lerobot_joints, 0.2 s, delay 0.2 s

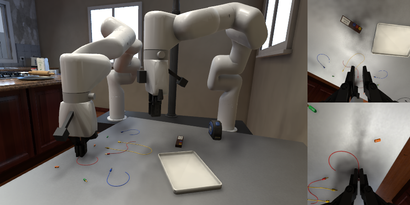R joints 47 45 -45 86 34 63 -13, 659 -183 845, 0 0 -100, 14 -99 0, 4. L joints -8 32 52 87 -26 74 167, 562 27 965, 1 0 -100, 86 51 0, 18. Camera 1123 150 1113, -95 -22 -22, -23 97 2
{"right_j1.pos": 46.8, "right_j2.pos": 44.8, "right_j3.pos": -45.1, "right_j4.pos": 86.3, "right_j5.pos": 33.9, "right_j6.pos": 63.2, "right_j7.pos": -13.4, "right_grip.pos": 5, "left_j1.pos": -8.0, "left_j2.pos": 31.9, "left_j3.pos": 52.0, "left_j4.pos": 86.6, "left_j5.pos": -25.8, "left_j6.pos": 73.8, "left_j7.pos": 167.4, "left_grip.pos": 20}

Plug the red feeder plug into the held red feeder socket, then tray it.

{"right_j1.pos": 45.7, "right_j2.pos": 42.8, "right_j3.pos": -44.9, "right_j4.pos": 85.7, "right_j5.pos": 34.1, "right_j6.pos": 65.5, "right_j7.pos": -14.2, "right_grip.pos": 0, "left_j1.pos": -5.1, "left_j2.pos": 35.4, "left_j3.pos": 51.7, "left_j4.pos": 82.4, "left_j5.pos": -28.2, "left_j6.pos": 75.4, "left_j7.pos": 168.8, "left_grip.pos": 20}
